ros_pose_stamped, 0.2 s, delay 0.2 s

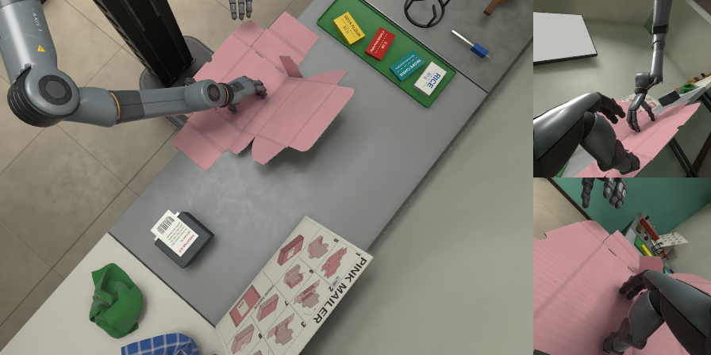R 473 -49 19, 18 0 -98, 12 99 2, 77, tips 16 -1 124, 28 93 125, 6 93 125, -17 94 121. L 282 135 66, 54 -57 -62, -55 32 -77, 69, tips 17 -4 124, 27 -89 125, 6 -89 125, -16 -90 121. Base. Camera 767 -300 1011, -8 11 -99, 77 64 1
right_pose: {position: {x: 0.4733, y: -0.0492, z: 0.0194}, orientation: {x: 0.060, y: 0.994, z: 0.007, w: 0.089}}
right_gripper: {position: 0.0775}
right_thumb: {thumb_x: 0.0164, thumb_y: -0.0006, thumb_z: 0.1235}
right_index: {index_x: 0.0278, index_y: 0.0934, index_z: 0.1248}
right_middle: {middle_x: 0.0056, middle_y: 0.0935, middle_z: 0.1246}
right_ring: {ring_x: -0.0168, ring_y: 0.0942, ring_z: 0.1210}
left_pose: {position: {x: 0.2821, y: 0.1345, z: 0.0661}, orientation: {x: -0.406, y: 0.803, z: -0.419, w: 0.122}}
left_gripper: {position: 0.0686}
left_thumb: {thumb_x: 0.0167, thumb_y: -0.0042, thumb_z: 0.1238}
left_index: {index_x: 0.0274, index_y: -0.0892, index_z: 0.1246}
left_middle: {middle_x: 0.0056, middle_y: -0.0893, middle_z: 0.1247}
left_ring: {ring_x: -0.0164, ring_y: -0.0896, ring_z: 0.1212}
base: {forward: 0.0000, left: 0.0000, turn_left: 0.000}

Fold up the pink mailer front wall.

right_pose: {position: {x: 0.4715, y: -0.0501, z: 0.0135}, orientation: {x: 0.060, y: 0.994, z: 0.003, w: 0.087}}
right_gripper: {position: 0.0765}
right_thumb: {thumb_x: 0.0173, thumb_y: 0.0005, thumb_z: 0.1238}
right_index: {index_x: 0.0277, index_y: 0.0934, index_z: 0.1249}
right_middle: {middle_x: 0.0056, middle_y: 0.0937, middle_z: 0.1246}
right_ring: {ring_x: -0.0172, ring_y: 0.0939, ring_z: 0.1210}
left_pose: {position: {x: 0.2596, y: 0.0717, z: 0.0309}, orientation: {x: -0.345, y: 0.788, z: -0.470, w: 0.199}}
left_thumb: {thumb_x: 0.0168, thumb_y: -0.0040, thumb_z: 0.1238}
left_index: {index_x: 0.0273, index_y: -0.0894, index_z: 0.1246}
left_middle: {middle_x: 0.0056, middle_y: -0.0887, middle_z: 0.1247}
left_ring: {ring_x: -0.0163, ring_y: -0.0896, ring_z: 0.1212}
